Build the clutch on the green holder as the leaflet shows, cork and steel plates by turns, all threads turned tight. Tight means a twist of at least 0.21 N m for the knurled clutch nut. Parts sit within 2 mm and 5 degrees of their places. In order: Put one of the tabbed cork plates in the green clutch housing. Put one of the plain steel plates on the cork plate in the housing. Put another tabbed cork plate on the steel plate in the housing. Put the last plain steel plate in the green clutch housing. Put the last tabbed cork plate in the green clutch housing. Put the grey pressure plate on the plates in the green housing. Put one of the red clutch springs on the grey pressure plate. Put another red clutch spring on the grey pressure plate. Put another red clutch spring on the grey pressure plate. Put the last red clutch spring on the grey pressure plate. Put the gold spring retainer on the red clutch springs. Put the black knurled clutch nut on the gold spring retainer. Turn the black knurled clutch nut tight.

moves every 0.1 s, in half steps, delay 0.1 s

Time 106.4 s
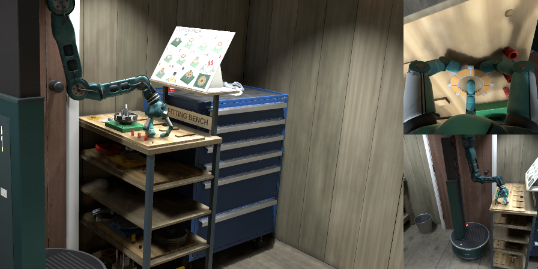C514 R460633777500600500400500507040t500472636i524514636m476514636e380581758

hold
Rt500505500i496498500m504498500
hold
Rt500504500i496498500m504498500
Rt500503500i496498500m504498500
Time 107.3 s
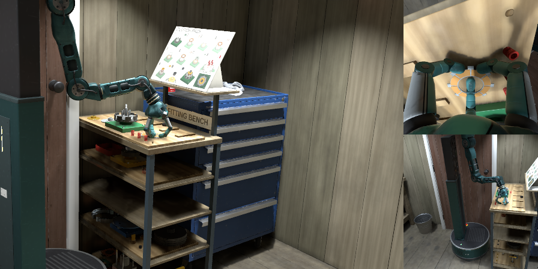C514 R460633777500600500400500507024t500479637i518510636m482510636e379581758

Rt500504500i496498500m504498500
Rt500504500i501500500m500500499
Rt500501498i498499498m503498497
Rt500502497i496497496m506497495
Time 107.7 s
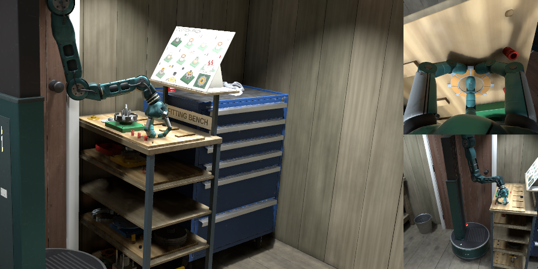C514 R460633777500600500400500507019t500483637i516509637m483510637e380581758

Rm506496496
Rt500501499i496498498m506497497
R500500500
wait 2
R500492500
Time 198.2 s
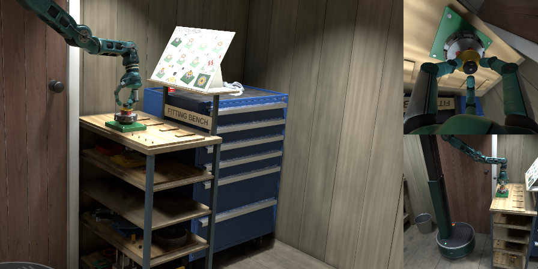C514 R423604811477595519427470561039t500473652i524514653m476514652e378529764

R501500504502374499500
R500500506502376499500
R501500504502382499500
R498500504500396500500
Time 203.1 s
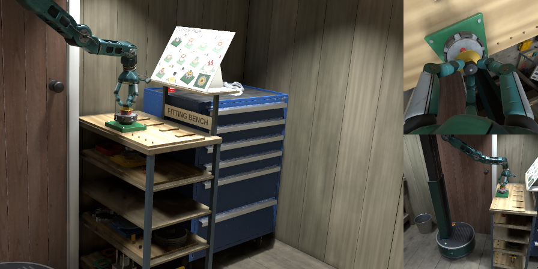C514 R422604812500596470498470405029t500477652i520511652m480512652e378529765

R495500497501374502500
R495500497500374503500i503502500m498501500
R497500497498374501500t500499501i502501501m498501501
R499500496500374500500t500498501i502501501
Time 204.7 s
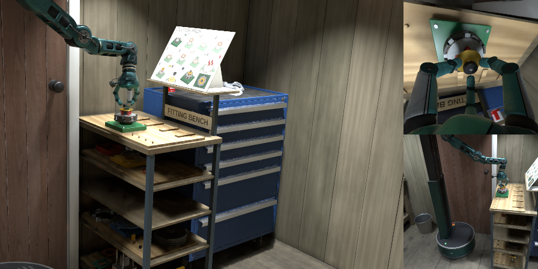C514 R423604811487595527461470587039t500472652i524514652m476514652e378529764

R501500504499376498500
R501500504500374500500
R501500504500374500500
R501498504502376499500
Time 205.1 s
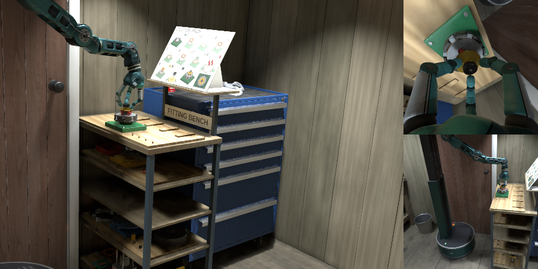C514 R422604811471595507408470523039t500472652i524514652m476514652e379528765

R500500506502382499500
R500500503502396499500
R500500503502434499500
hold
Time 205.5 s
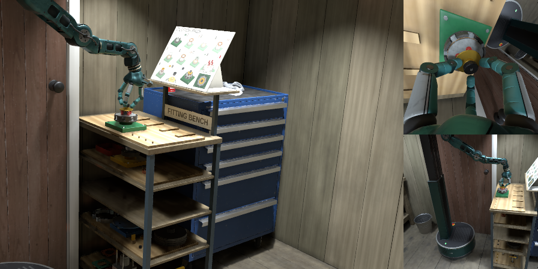C514 R423604811475596485418471451039t500472652i524514652m476514652e378528765

hold
hold
hold
R502500499498508501500t500502500i498499500m502499500
R502500499498522501500t500507500i493496500m507496500
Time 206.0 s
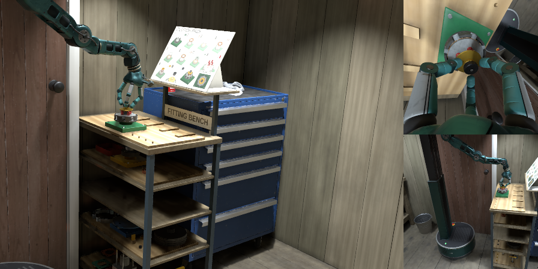C514 R423604812476596484420471447039t500472652i524514652m476514652e378529765

R500500497500562500500t500511500i490494500m510494500
R499500496500600500500t500506501i495497500m504498500
R499500493500620500500t500505498i492495496m507496496
R498502494500626500500t500513493i482490489m517490489
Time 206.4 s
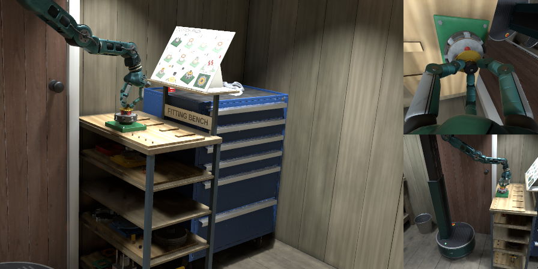C514 R423604811471596495406471483027t500478653i520511654m481511653e378528765

R495502494498626501500t500520488i474485482m526485483
R496500495498626501500m525486484
R495498497498626501500i476486484
R495498497498626501500t500518491i476486485
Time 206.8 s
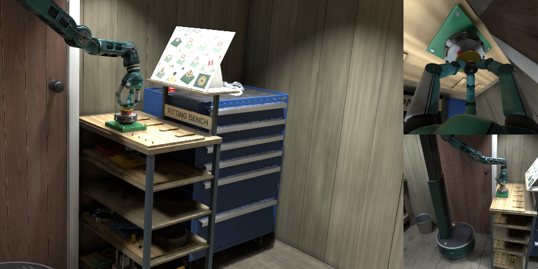C514 R423605811478595520428470562024t500480651i518510652m483510652e378530764

R494498500500626500500
R494498500500624500500
R494498502500624500500
R494498502500626503500
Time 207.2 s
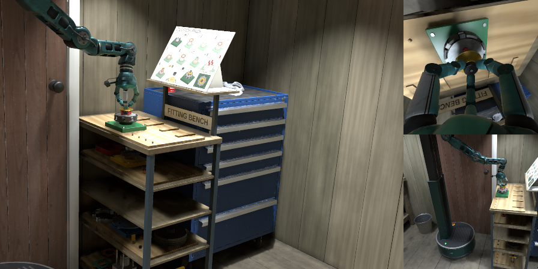C514 R422605811502596529504470595024t500480651i518510652m483510652e377531764

R495498504501626502500
R497498505501624502500
R497498505500624500500
R500498506502624499500
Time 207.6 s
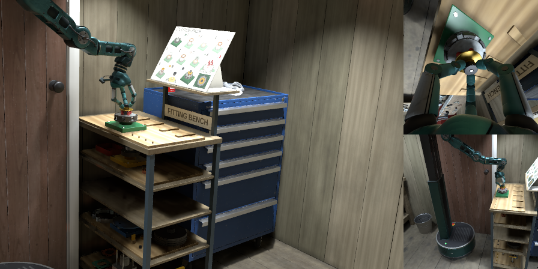C514 R422605811524596517577471557024t500480651i518510652m483510652e377530764

R500498506502626499500
R502498506503626500500
R502498506503626500500
R504498505502624499500
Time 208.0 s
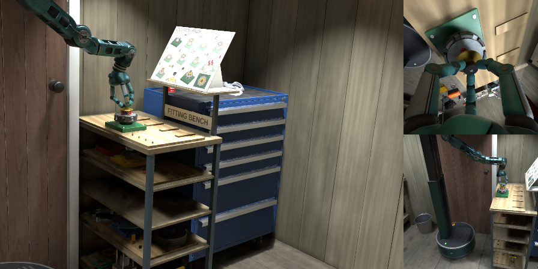C514 R422605811528596492592471475024t500480651i518510652m483510652e378529765

R504498505502626499500
R505498503502626499500
R506498500502626499500
R506498500499622498500
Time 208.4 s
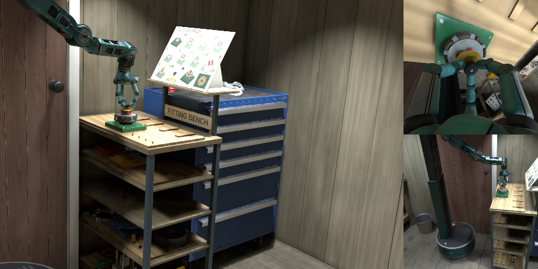C514 R422605812511596473538471412024t500480651i518510652m483510652e378528765

R504498499499618498500
R504498499500604497500
R503498500502566499500
R500498500500526500500
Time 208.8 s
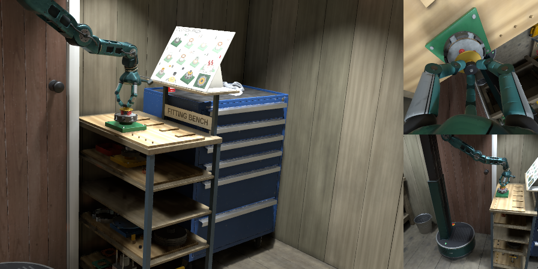C514 R422605812488596473461471413024t500480651i518510652m483510652e378528765

hold
R500498500499500498500
hold
hold
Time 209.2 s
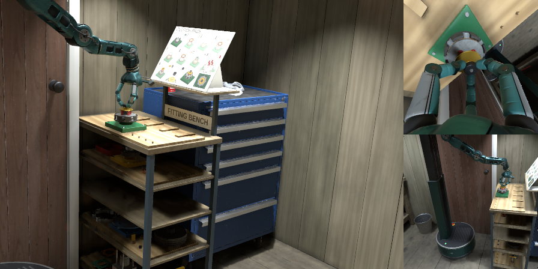C514 R422605812485596475451471418024t500480651i518510652m483510652e378528765

R500498500500492500500t500513494i482489489m519489489
R498498501498478501500t500505498i493496497m507496497
R497498500498438501500t500499500i501500500m499500500
R494498500498400501500t500499500
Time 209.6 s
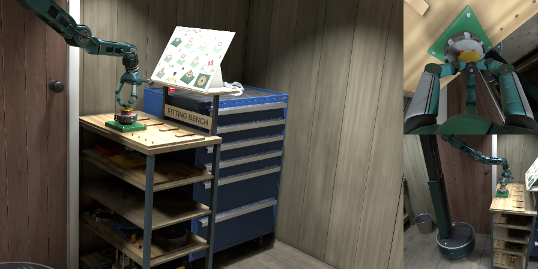C514 R422605812487596474457471415025t500479651i518510652m482510652e378528765

R494500500500378500500t500499500i501501500m499501500
R493500498500374500500t500499500i501501500m499501500
R495500497500374500500t500497500i502501500m498501500
R496500495500376503500m498501499
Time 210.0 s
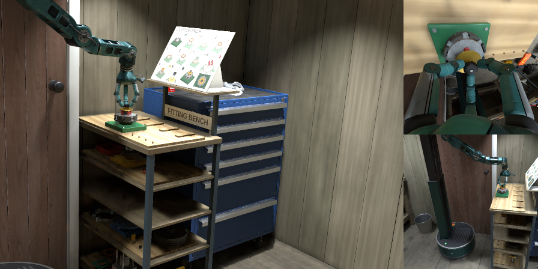C514 R422605812506596471520470407029t500477652i520511652m480512652e378529765

R496500495500374503500i502501500
R499500496500374500500t500499500i502501500m498501500
R498502494500374500500t500499501i502501500m498501501
R499500496498376501500t500498501i502501500m498501501
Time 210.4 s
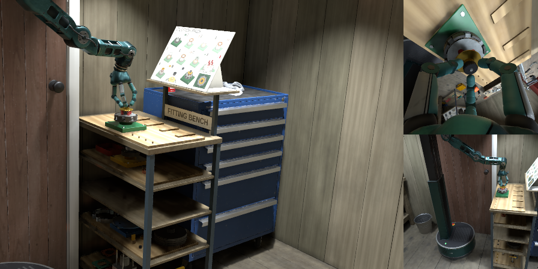C514 R422605811528595490590470467034t500474652i522513652m478513652e377530764

R502498496498376501500
R502498496498376501500
R502500496500374500500
R503500497500376500500
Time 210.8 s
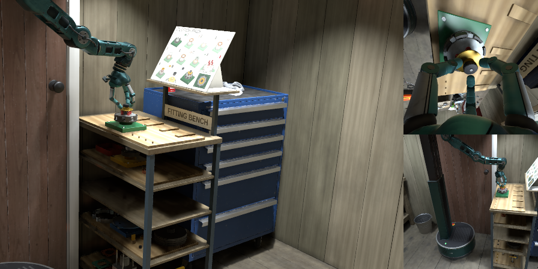C514 R422605811525596515582471549038t500473652i524514652m476514653e378530764

R504500499500374500500
R503500500499374498500
R503500500499374498500
R503500500499376498500
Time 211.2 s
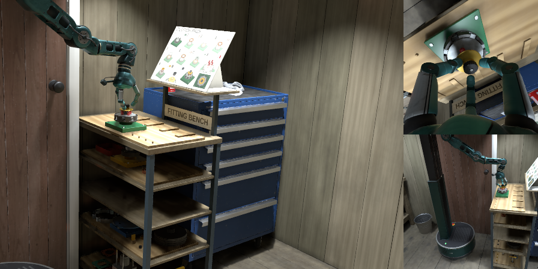C514 R422605811504595530513470595038t500473652i524514652m476514653e378530764

R504500502500376500500
R503500503500374500500
R502500506500374500500
R501500504499376498500
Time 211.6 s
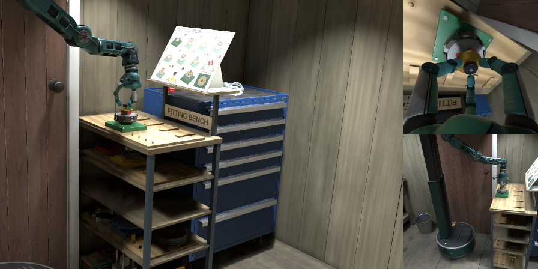C514 R423605811479595522434470569038t500473652i524514652m476514653e378529764

R501500504500376497500
R500500506502376499500
R500500506500382500500
R501500504500396500500
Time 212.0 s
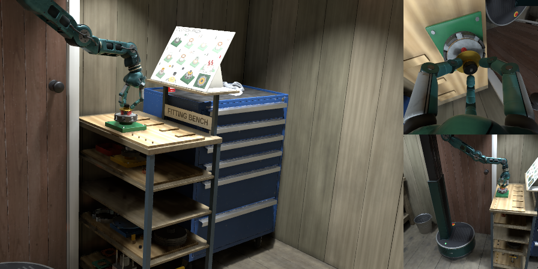C514 R422605811470596497405470492038t500473652i524514652m476514653e378528765

R501500502502434499500
hold
hold
hold
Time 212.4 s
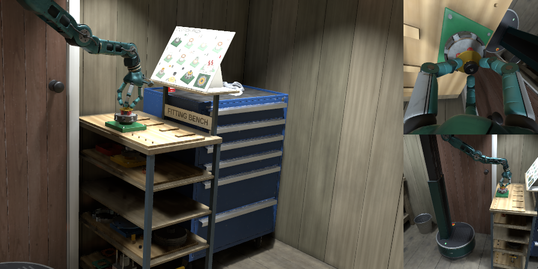C514 R423605811476596484420471447038t500473652i524514652m476514653e378528765

R500500500500508500500t500503500i498499500m503499500
R500500500500522500500t500508500i493496500m507496500
R500500497498562501500t500512500i490494500m510494500
R500500494500600500500t500503499i497498499m504498499
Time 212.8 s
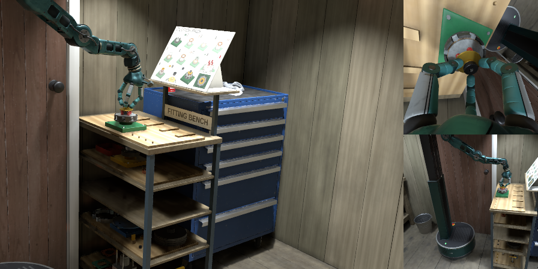C514 R423605811475596485418471450035t500474653i523513652m477513653e378528765

R499502493500620500500t500508495i489494494m511494494
R496502493500626500500t500516491i480488487m520488487
R498500494498626501500t500521489i475486484m525486483
R496500495498626501500m524486484
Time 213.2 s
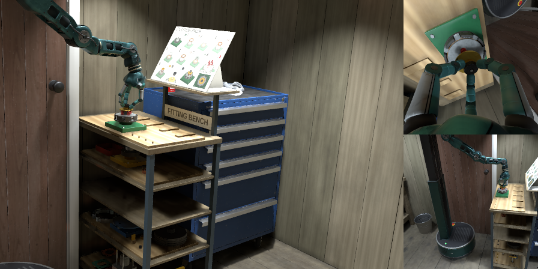C514 R423605811472596508408471525025t500479652i518511652m482510652e378529764

R495498497500626500500
R495498497500626500500t500519491
R493498498500624500500
R493498501498626501500
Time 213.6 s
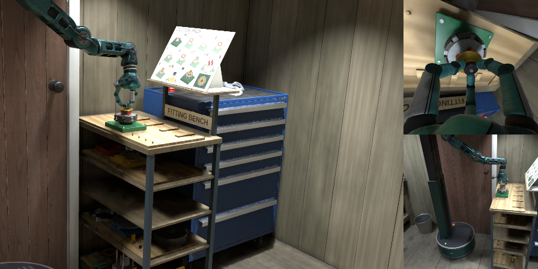C514 R423605811489596527462471588024t500480651i518510651m483510652e377530764

R493498501500624503500
R494498502501624502500
R495498504503624500500
R495498504502626499500
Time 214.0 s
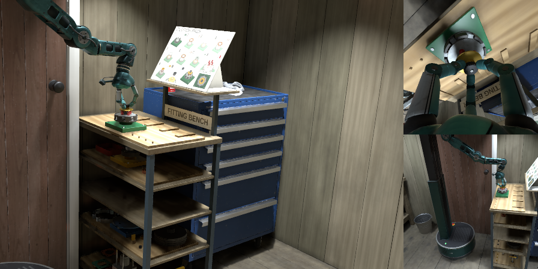C514 R422605811514596526545471585024t500480651i518510651m483510652e378530764

R497498505500626500500
R498498507501626502500
R500498506503626500500
R501498507502624499500
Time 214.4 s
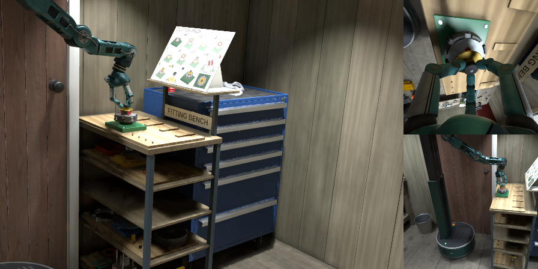C514 R422605811529596504594471517024t500480651i518510651m483510652e378529765

R502498506502624499500
R504498505502626499500
R504498505502626499500
R505498503502624499500
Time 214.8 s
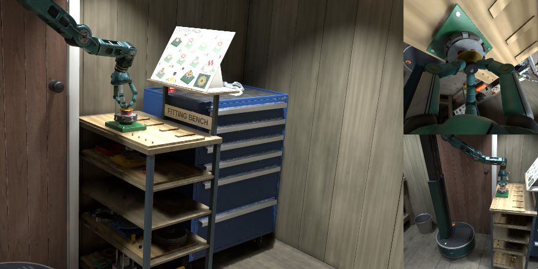C514 R422605811522596480572471438024t500480651i518510651m483510652e378529765

R507498502502624499500
R506498500499624498500
R506498500499618498500
R504498499499604498500
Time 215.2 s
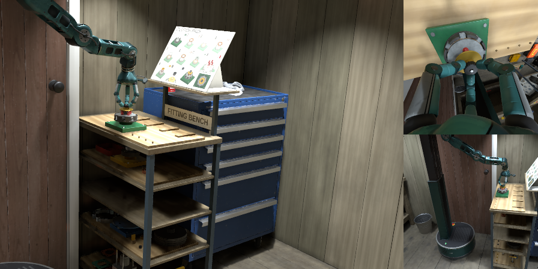C514 R422605812498596471497471404024t500480651i518510651m483510652e379528765

R503498500502566499500
hold
R500498500499504498500
hold
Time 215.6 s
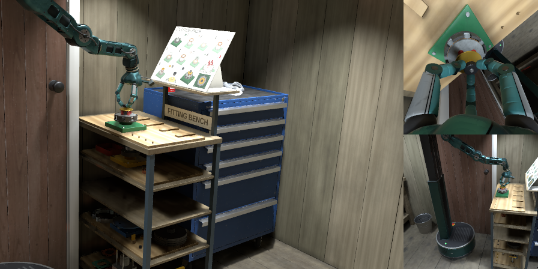C514 R422605812485596476451471417024t500480651i518510651m483510652e378528765

hold
R500498500500492500500t500514493i482489490m518489489
R500498500500478500500t500505498i494496497m507496497
R497498500498438501500t500499500i501500500m499500500
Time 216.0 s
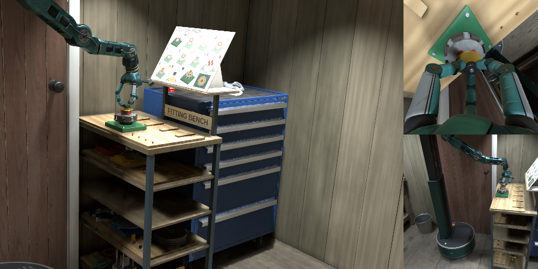C514 R422605812486596475452471417024t500480651i518510651m483510652e378529765

R494498500498398501500t500499500
R494500500498378501500t500499500i501501500m499501500
R493500498498374501500t500498500i502501500m499501500
R493500495500374503500t500497500i503502500m498501500
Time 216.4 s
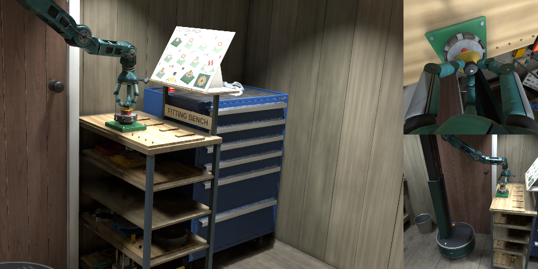C514 R422605812503596471508470405029t500477652i520511652m480512652e378529765

R493502495500372503500t500497499i502501500m498501499
R493502495500374503500t500499500
R496502495498374501500t500499500i501501500m498501500
R499500496498374501500t500499501
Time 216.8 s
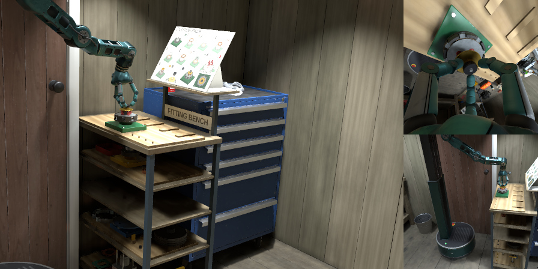C514 R422605811525595484580470448034t500474651i522513652m478513652e377530764

R499500496498376501500i502501501
R500500494498376501500t500498501
R500500494500374500500
R502500496500374500500
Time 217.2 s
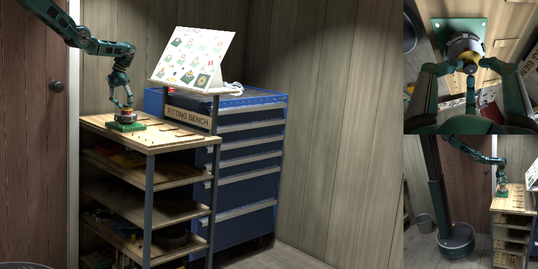C514 R422605811528595509591470530036t500474652i523514652m477513652e377530764

R503500497498376501500t500498500
R504500499498376501500
R504500499500376500500
R503500500499386498500
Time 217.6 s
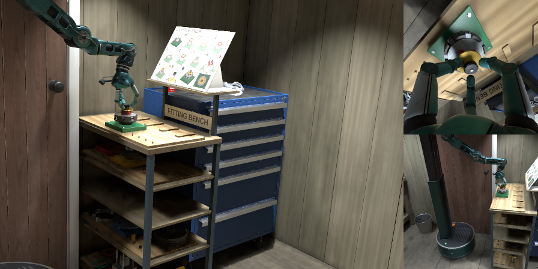C514 R422605811510596528534471589038t500472652i524514653m477513652e378529764

R503502500499404498500
R501500502500440500500t500500501
hold
hold
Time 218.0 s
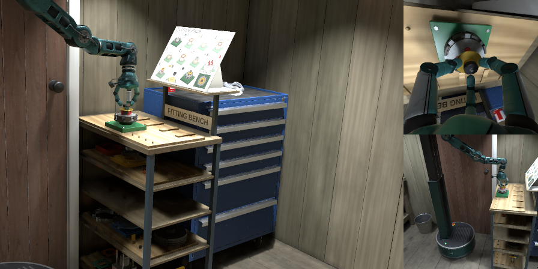C514 R422605811491596528471471591038t500472652i524514653m477513652e378529764

hold
R498502501
hold
Rt500506500i495497500m504498501
Rt500512500i490494500m509495501
R500502500500504500500t500503499i497498499m502499499
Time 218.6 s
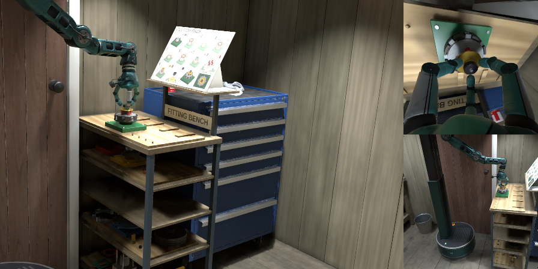C514 R422605811491596528470471591036t500474653i523513653m477513652e378529764

R500500500500510500500t500509496i489494494m511494494
R498500501500536500500t500516491i480488487m520488487
R497498503500578500500t500522489i474485483m527485483
R494498502500610500500
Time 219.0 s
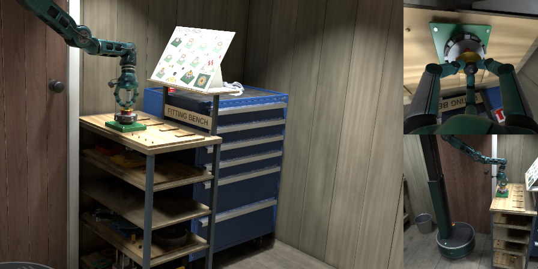C514 R422605811494596528480471594025t500480652i518510651m482511652e378529764

R494498502502622499500
R495496504502624499500
R497496505501624502500
R498498504501622502500
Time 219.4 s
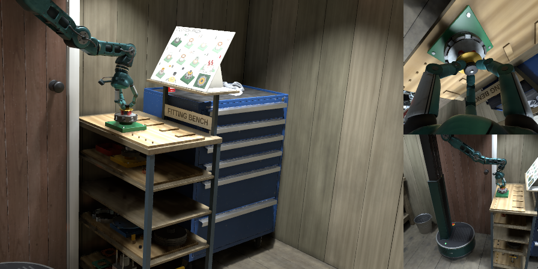C514 R422605811518596524555471578023t500480651i517510651m482510651e377530764

R500498506502622499500
R500496506502624499500
R501498504502624499500
R502498506502624499500
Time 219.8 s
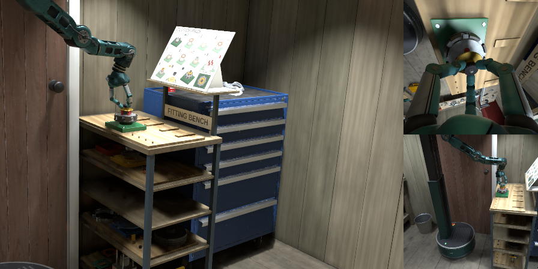C514 R422605811529596502595470507024t500480651i517510651m482510652e378529765

R504498505502624499500
R504498502502622499500
R504498502502622499500
R504498502500624500500
